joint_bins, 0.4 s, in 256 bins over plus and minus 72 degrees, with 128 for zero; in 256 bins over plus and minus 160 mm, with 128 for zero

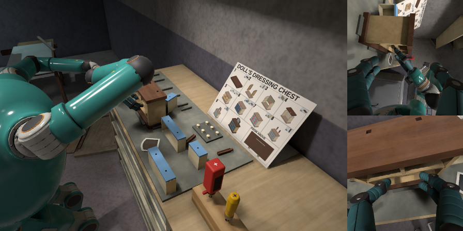R joints 135 39 -96 121 65 -94 -134, 502 -27 117, 68 -19 -71, -36 -93 -10, 59, tips 0 -39 146, 12 37 147, -12 37 147. L joints 54 81 -32 114 -19 34 -85, 493 118 165, 20 -97 -12, 3 -11 99, 110, tips 0 64 146, 12 -63 147, -12 -62 147. Torso joints 378. Base. Camera 57 -799 689, 53 60 -60, 75 -66 0

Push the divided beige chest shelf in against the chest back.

129 125 130 132 131 124 134 121 128 128 128 128 128 128 128 128 128 128 128 128 128 128 128 128 223 128 128 128 128 128 128 128 128 128 128 128 128 128
